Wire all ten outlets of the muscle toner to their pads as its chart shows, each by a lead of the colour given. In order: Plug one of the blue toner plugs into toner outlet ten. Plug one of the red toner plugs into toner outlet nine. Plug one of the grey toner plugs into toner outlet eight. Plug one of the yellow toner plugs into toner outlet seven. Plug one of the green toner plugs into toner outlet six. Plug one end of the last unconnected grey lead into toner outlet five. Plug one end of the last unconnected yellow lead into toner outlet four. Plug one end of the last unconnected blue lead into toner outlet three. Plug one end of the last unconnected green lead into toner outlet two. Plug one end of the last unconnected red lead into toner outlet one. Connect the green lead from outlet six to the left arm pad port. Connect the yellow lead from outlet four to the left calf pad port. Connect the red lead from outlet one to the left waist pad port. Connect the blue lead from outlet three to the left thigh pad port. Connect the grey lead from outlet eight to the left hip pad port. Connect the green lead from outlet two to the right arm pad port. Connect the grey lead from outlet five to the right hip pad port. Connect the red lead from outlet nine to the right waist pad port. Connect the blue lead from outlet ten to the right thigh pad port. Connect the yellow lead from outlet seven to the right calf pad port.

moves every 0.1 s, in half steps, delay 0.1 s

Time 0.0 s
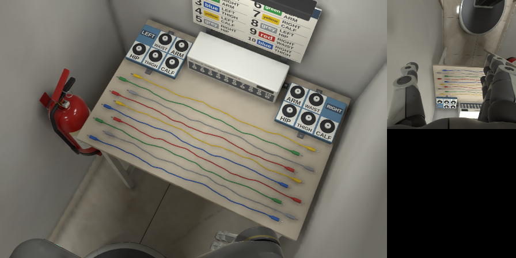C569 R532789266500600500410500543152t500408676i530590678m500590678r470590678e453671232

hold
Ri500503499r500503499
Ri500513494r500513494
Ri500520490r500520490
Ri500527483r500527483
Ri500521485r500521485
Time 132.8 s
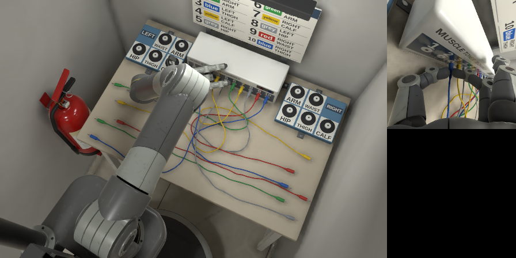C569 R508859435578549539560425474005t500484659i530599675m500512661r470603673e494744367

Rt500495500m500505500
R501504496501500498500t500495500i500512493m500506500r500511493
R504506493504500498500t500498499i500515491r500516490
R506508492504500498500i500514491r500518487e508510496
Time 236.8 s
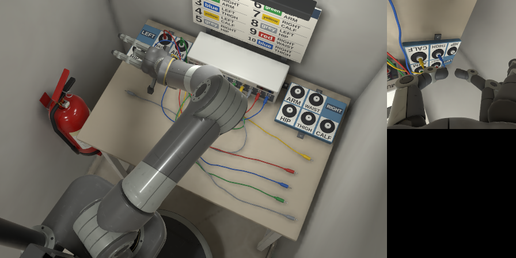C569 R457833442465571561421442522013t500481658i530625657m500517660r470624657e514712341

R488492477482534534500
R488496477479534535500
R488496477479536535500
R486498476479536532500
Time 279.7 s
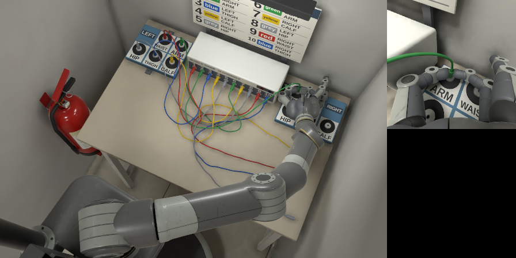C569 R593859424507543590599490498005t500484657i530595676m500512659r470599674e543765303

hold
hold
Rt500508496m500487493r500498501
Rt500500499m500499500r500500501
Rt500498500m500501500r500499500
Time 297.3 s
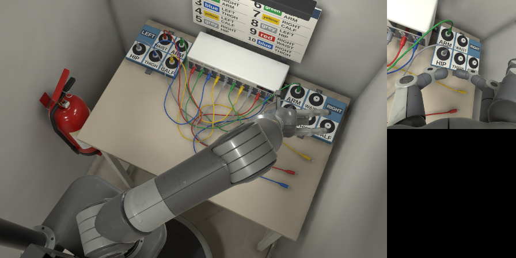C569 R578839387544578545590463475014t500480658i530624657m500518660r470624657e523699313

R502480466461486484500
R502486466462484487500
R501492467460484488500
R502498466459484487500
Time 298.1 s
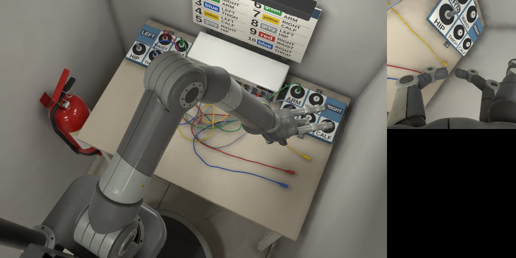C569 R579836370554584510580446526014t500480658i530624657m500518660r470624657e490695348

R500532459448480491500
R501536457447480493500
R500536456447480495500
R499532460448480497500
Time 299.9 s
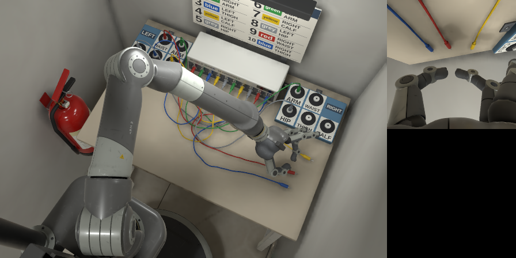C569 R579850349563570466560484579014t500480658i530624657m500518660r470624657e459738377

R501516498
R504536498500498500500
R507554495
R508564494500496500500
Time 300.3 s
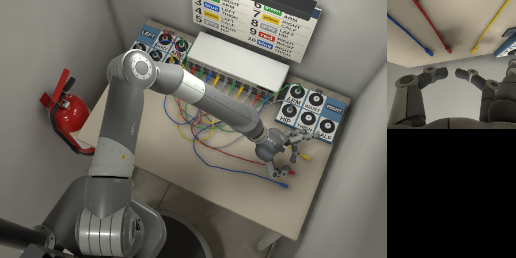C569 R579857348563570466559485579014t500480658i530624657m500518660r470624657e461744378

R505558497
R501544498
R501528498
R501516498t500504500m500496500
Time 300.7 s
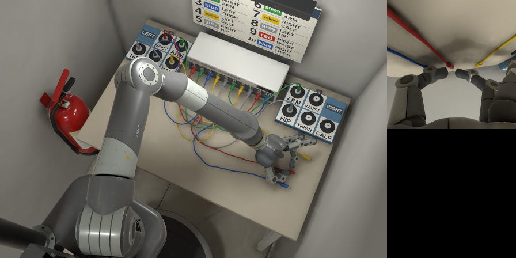C569 R580867348564570467558485580014t500480658i530624657m500518660r470624657e463752378

R500508500t500505500m500495500
R499504502t500505500m500495500
Rt500504500m500495500
Rt500499500m500499500
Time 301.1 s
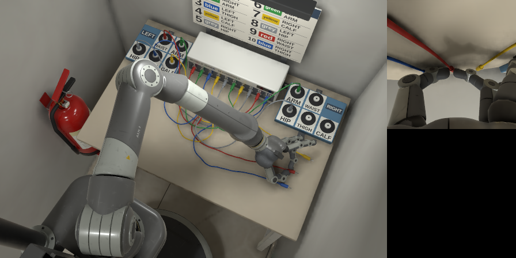C569 R580869348564570467558485580006t500485658i530624657m500514661r470624657e463754378

Rt500503497i500497503m500492495r500498502
Rt500507495i500493506m500486491r500496504
Rt500510493i500493506m500482488r500492506
Ri500492506r500492506
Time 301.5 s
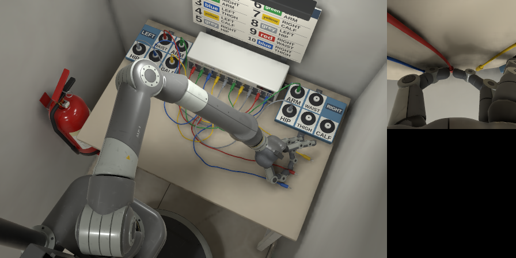C569 R580869348564570468558485580005t500484658i530619662m500512660r470620661e463754378

Rt500512493i500492506m500481489r500492506
Ri500492506r500492505
Rt500513492i500492505m500479487r500492505
R501494498t500515491i500492505m500477485r500492505
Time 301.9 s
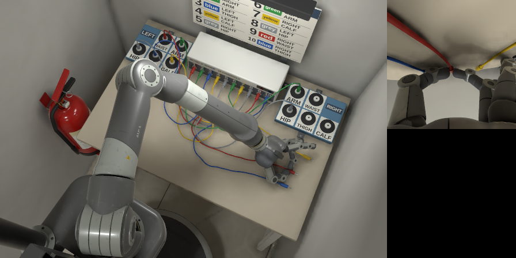C569 R580868348564570468558484580005t500485658i530613667m500512660r470610668e463754378

R501482498500500500500t500516490i500492505m500476484r500493504
R505466507506502499500i500492505r500493504
R509448518513504500500i500492505r500493504
R513432529523508503500
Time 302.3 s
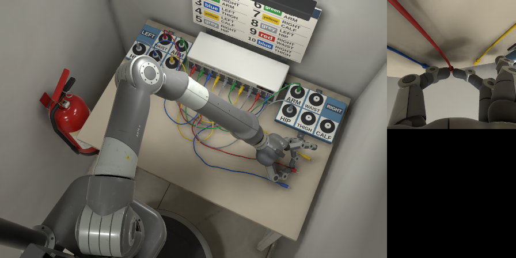C569 R581863349564571470558481579004t500485658i530604672m500512661r470602672e464749378

R518422538533512504500i500496502r500495503
R523420547537516505500r500495503
R525424554542518506500
R529436560548518508500i500498500
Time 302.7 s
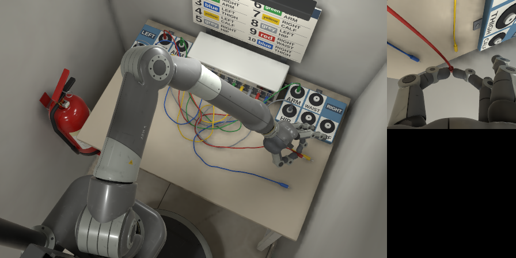C569 R585844360559580485568462563004t500485658i530599675m500512661r470595676e475719369

R530452561549520509500
R532470562550520512500i500497501
R528486567550522515500
R528490567549522516500
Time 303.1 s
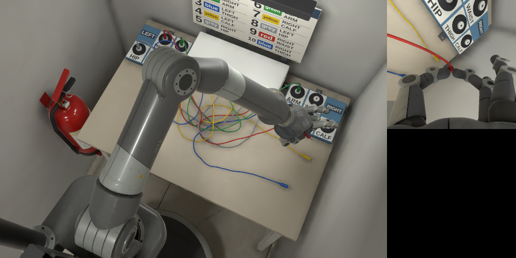C569 R591838373552585504578450538004t500485659i530596676m500512660r470595677e488706357

R528494567549522516500
R528498567549522519500
R528502567549520522500
R529508565549520525500
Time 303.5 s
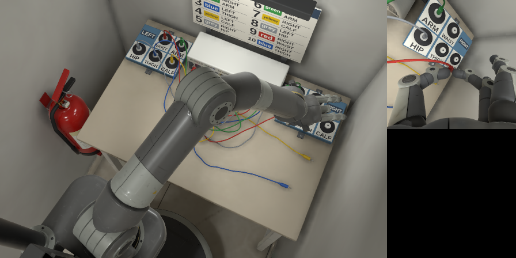C569 R597837388544586526588454506004t500485659i530595676m500512660r470595677e507702341

R531514564549520525500
R532522565548520526500
R532528562547520528500
R531532557543518527500
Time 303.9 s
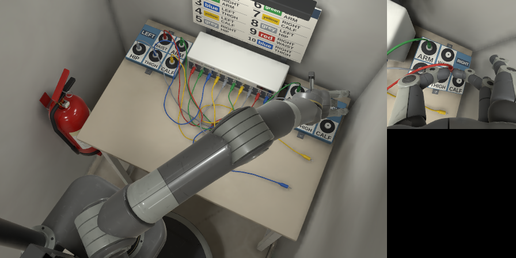C569 R603840403534581549594474478004t500485659i530595676m500511660r470595677e526712324

R529534547537516525500t500517489m500475484
R522534533529512521500
R515534523521508515500
R507530514
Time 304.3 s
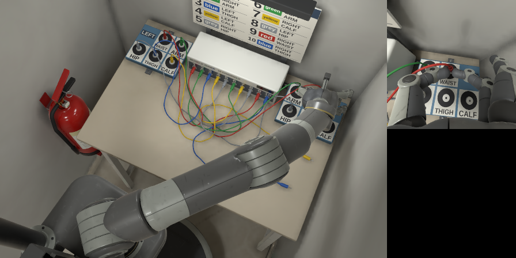C569 R609846413526573563593497464003t500484659i530595676m500511660r470595677e537730315

R501528506
R497520503503500500500
R497514500
hold
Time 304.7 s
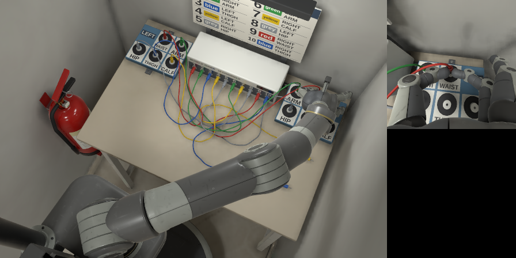C569 R609851414526571566593500464003t500484660i530595676m500510660r470595677e540739313

hold
hold
hold
hold
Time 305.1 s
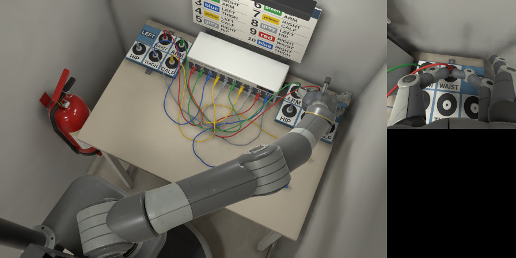C569 R609852414526571566593500464003t500484660i530595676m500510660r470595677e540739313

hold
hold
R498506499502500504500
R496510499503502505500
R496512499502502501500
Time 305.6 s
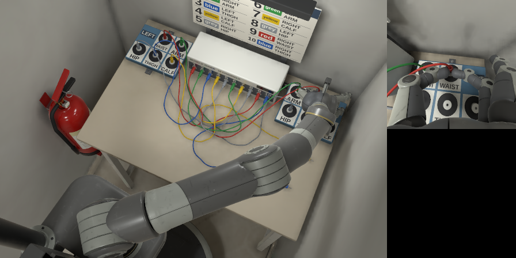C569 R609853414525571566593502463003t500484660i530595676m500510660r470595677e540740313

R498510499499500494500
R499510502498498493500
R499510502497500495500
R499506502498500496500
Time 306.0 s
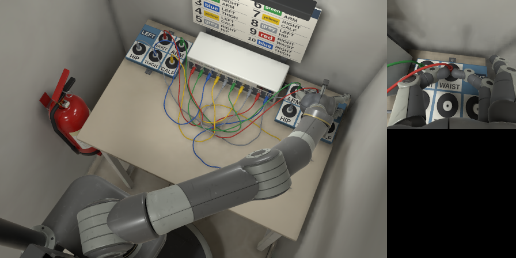C569 R609855414527570566593499463003t500484660i530595676m500510660r470595677e541742311

R498506499
hold
hold
R500502500
R500498500
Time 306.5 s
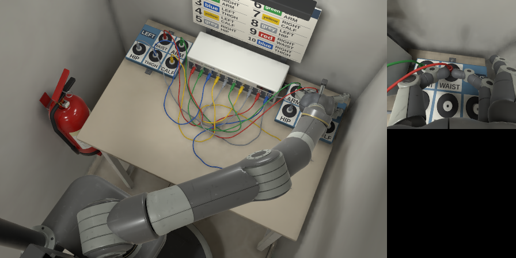C569 R608855414528570566593497463003t500484660i530595676m500510660r470595677e541742311

R500494500501500508500
R497490500501500514500
R499492502
R500496500500500503500
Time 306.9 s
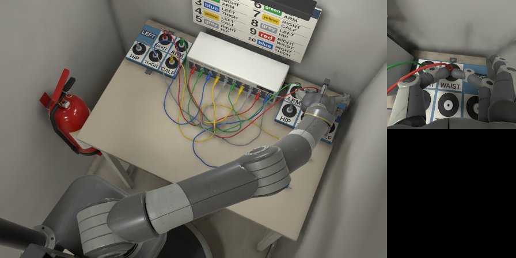C569 R608854414524571566593503463003t500484660i530595676m500510660r470595677e540741313

R500500500
hold
hold
R499500502498500499500
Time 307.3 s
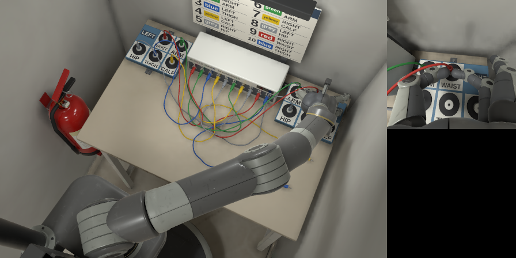C569 R608853414523571566593504463003t500484660i530595676m500510660r470595677e540740314

R500504500498500496500
R500506500498500493500
R497508500498500493500
R497506500497502495500
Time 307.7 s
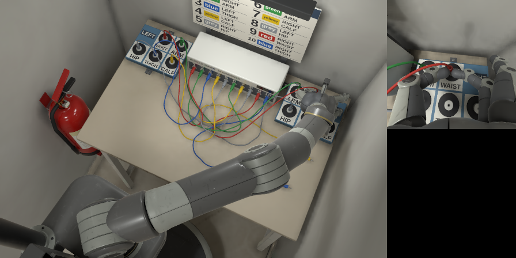C569 R608854414525571565593500464003t500484660i530595676m500510660r470595677e540741313

R500506500498502496500
hold
hold
R503504497498500499500
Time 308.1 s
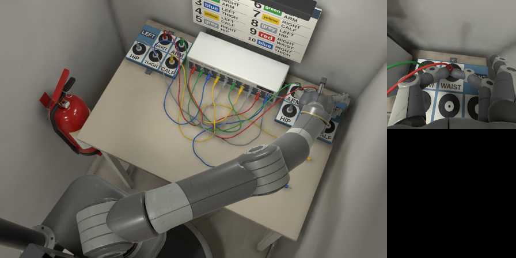C569 R608855414528571564593497463003t500484660i530595676m500510660r470595677e540741313

hold
R505506497
hold
hold
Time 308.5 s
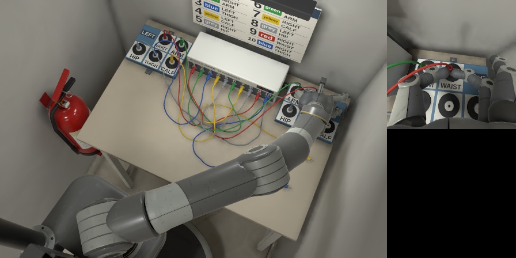C569 R608855414528571564593497463003t500484660i530595676m500510660r470595677e540741313

hold
R505506497502500504500
R507506495502500507500
R504504493501500506500
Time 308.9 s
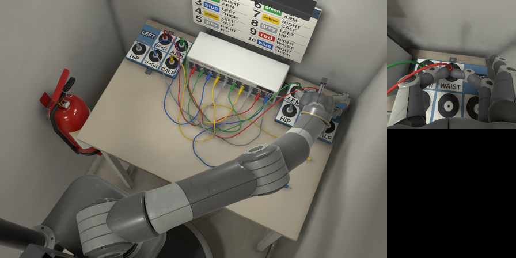C569 R608855414527571565593498463003t500484660i530595676m500510660r470595677e540741313

R498506493
R495506496
R494504501
R498502506
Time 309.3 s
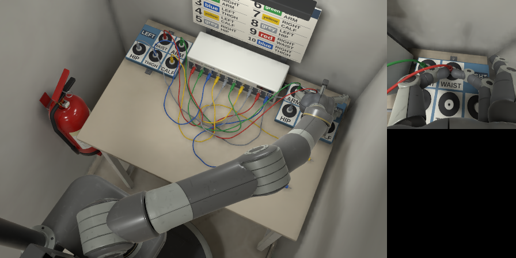C569 R608855413525572565593501463003t500484660i530595676m500510660r470595677e540741313

R501502508
R503502505
R506502502
R507502498
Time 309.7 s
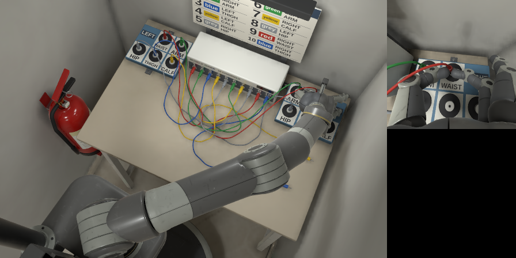C569 R608855414525572565593501463003t500484661i530595676m500509659r470595677e540741314

R508502494
R504502493
hold
hold
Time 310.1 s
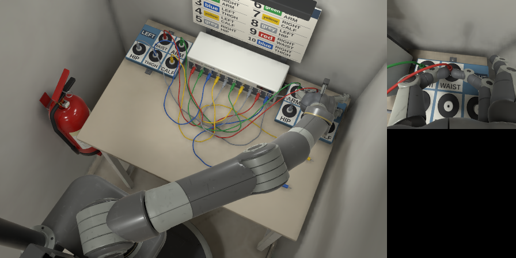C569 R608855414525572565593501463003t500483661i530595676m500509659r470595677e540741314

hold
R503504497499500494500
R504506498498500490500
R505508497498500490500
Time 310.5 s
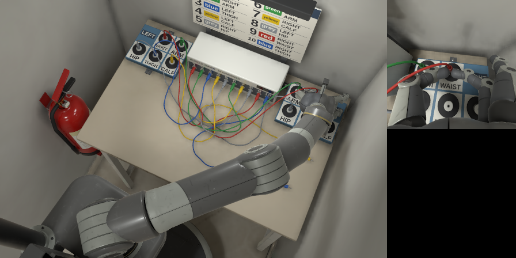C569 R608855414526571565593499463003t500483661i530595676m500509659r470595677e540742313

R505512497496500492500
R504514495
R503514497
hold
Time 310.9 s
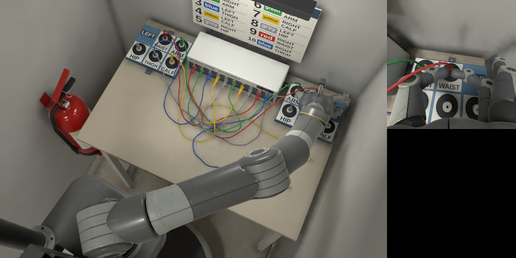C569 R609856414530571564593494464003t500483661i530595676m500509659r470595677e540743312

hold
R507510495502502504500
R509508492502502507500
R506508492501500506500
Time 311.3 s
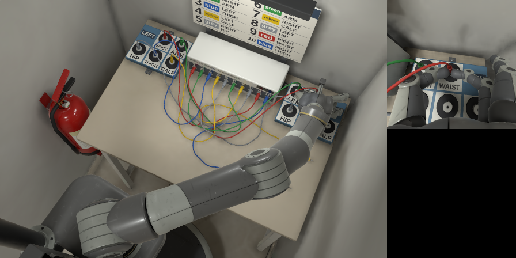C569 R609856414529570565593496463003t500483661i530595676m500509659r470595677e541743312

R504508493
R500508497t500520486m500478486
R500508500
R503508503
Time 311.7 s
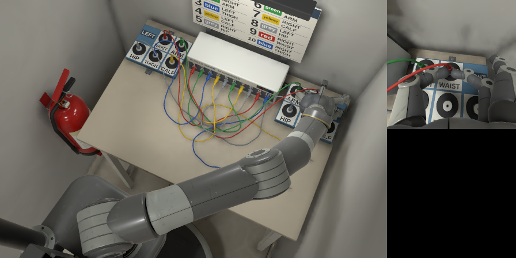C569 R609856414527571565593498463003t500483661i530595676m500509659r470595677e541743312

R505508504
R503510500498500499500
R503510497497500497500
R502510494497500497500
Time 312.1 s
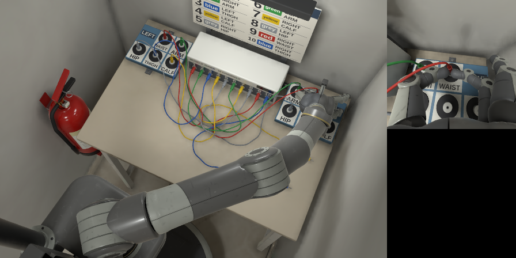C569 R609856414528571565593498463003t500483661i530595676m500509658r470595677e540743313

hold
hold
hold
R505506497t500517488i500499500m500482491
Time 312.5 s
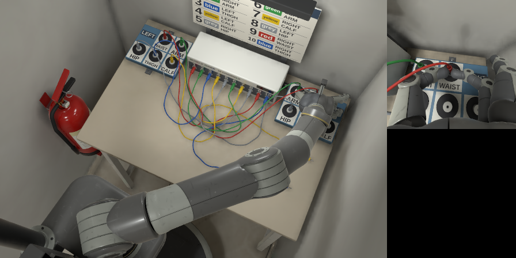C569 R609856414528571565593497463003t500483661i530595676m500509658r470595677e540743312

R505502497t500515490m500486493r500499500
R505500497t500513491m500488495
R503502497500500500500t500511493m500489495
Rm500490495r500501500
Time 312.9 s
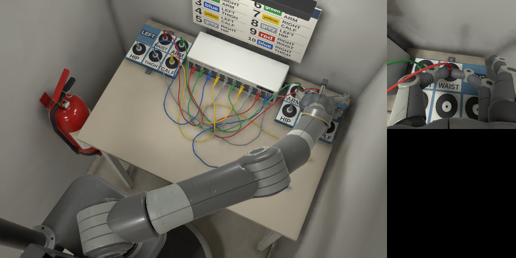C569 R609856414528571565593497463003t500483661i530594676m500509660r470593677e540742313

Rt500510494m500491496
Rm500492496
Rt500509494
Rm500492496
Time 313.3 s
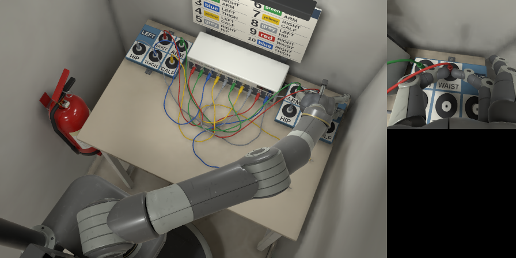C569 R609856414528571565593497463003t500483660i530594676m500510660r470595677e540743312

Rt500508495m500492496
Rt500510494i500503499m500490495r500502499
Rt500514491i500506498m500483490r500505497
Rt500519487i500505498m500476484
R502506501i500501500r500501499
